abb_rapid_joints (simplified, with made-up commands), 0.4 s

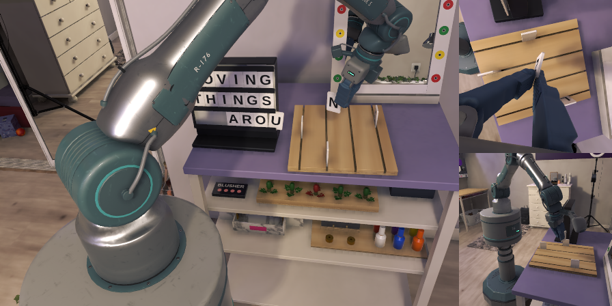R joints 15 50 75 23 62 66, 682 -90 127, 2 36 -93, 100 -7 0, 3. Torso joints 162. Camera -179 -437 638, 60 54 -58, 61 -79 -11
MoveAbsJ [15.5,49.7,74.6,23.4,62.1,66.0], v10, fine, tool0;
g_MoveTo 2.7;
Set_torso [162.3];

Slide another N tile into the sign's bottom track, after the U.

MoveAbsJ [12.8,47.7,81.9,21.3,61.7,51.3], v150, fine, tool0;
g_MoveTo 0.0;
